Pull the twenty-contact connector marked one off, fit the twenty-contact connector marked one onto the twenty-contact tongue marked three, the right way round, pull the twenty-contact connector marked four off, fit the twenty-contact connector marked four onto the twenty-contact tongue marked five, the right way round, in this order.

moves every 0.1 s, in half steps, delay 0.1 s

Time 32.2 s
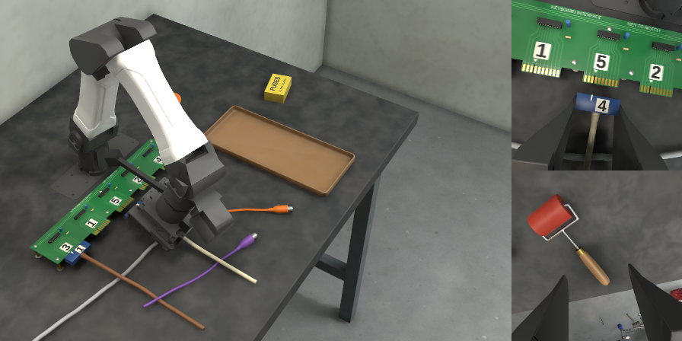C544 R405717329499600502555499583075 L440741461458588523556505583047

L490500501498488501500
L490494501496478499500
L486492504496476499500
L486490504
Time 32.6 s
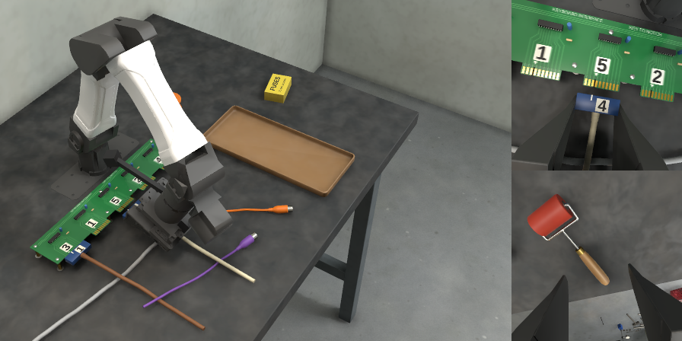C544 R405717329499600502555499583075 L439741462457587522553505585047

L478486510501488502500
L465486517507494511500
L463492518510498514500
L463494516510500514500
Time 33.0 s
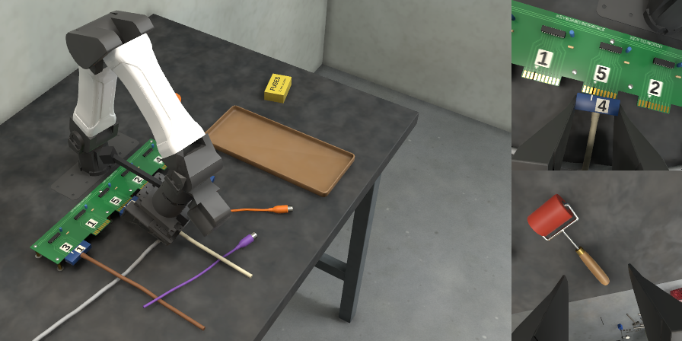C544 R405717329499600502555499583075 L438740463456588520549505587047

L470492512509506512500
L476490511509514510500
L473484513511520511500
L469478516512520515500
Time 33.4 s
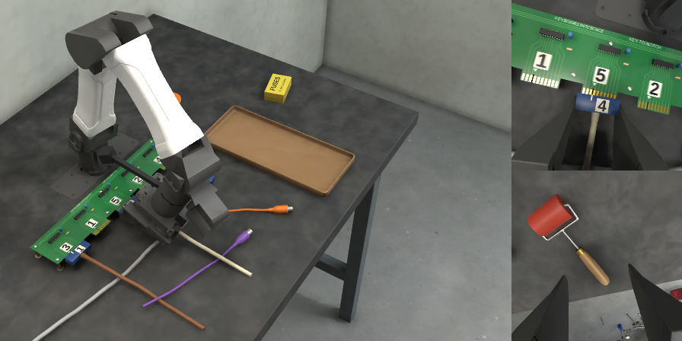C544 R405717329499600502555499583075 L437740464457588522551504586047

L465472526513512517500
L462468535513504519500
L460468537
hold
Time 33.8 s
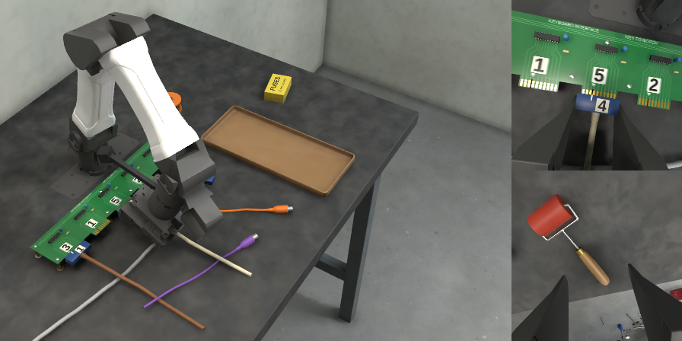C544 R405717329499600502555499583075 L437740464459588524556504583047

hold
L460470536516498521500
hold
hold
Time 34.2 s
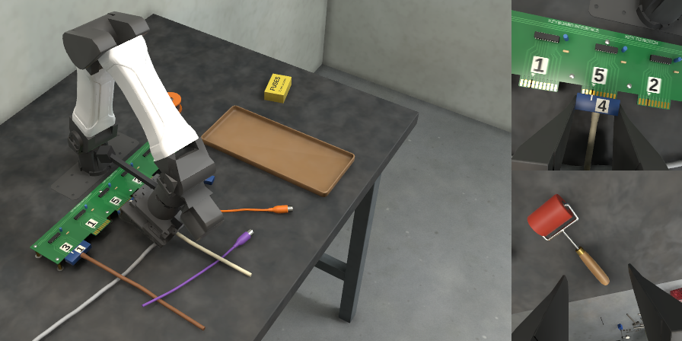C544 R405717329499600502555499583075 L437740464459588524556504583047

hold
hold
hold
hold
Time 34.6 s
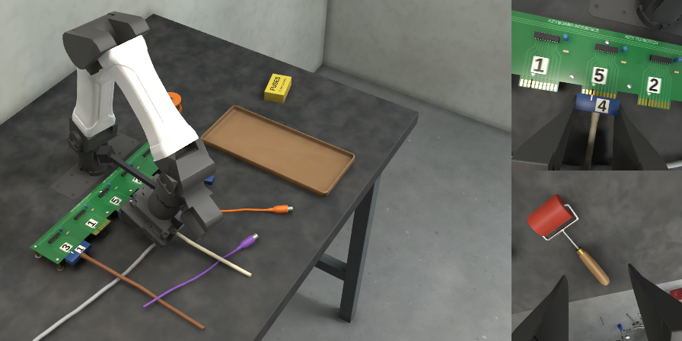C544 R405717329499600502555499583075 L437740464459588523556504583047

hold
hold
hold
hold
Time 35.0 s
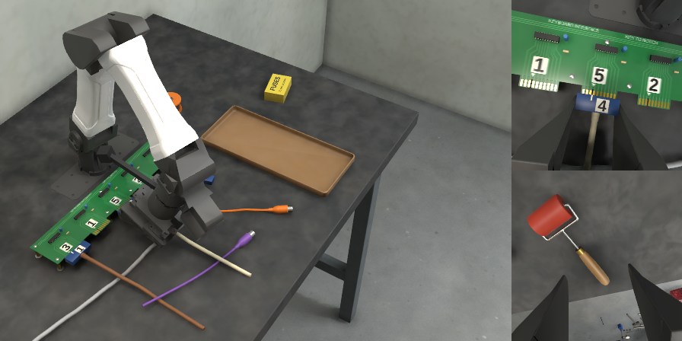C544 R405717329499600502555499583075 L437740464459588523556504583047

hold
hold
hold
hold
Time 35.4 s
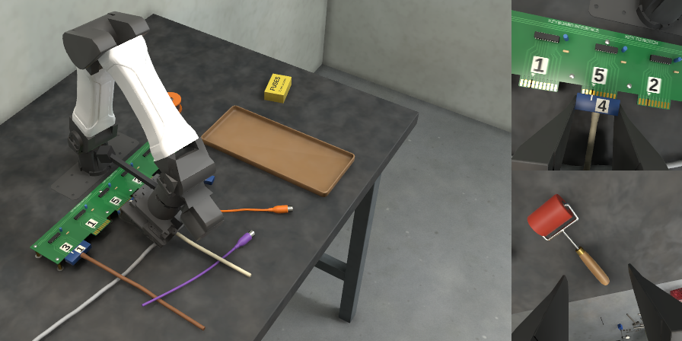C544 R405717329499600502555499583075 L437740464459588523556504583047

L418434557536482540500
L383402573552468556500
L375396577557466559500
L376396578555474560500
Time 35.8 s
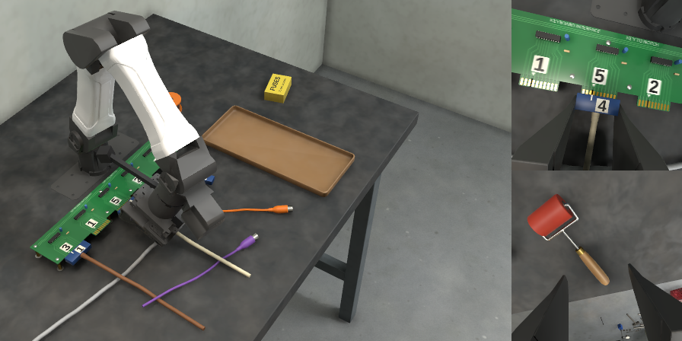C544 R405717329499600502555499583075 L437740464458588523553504585047

L388398586549504559500
L395402594547530560500
L396404598545536560500
L397402596547528560500
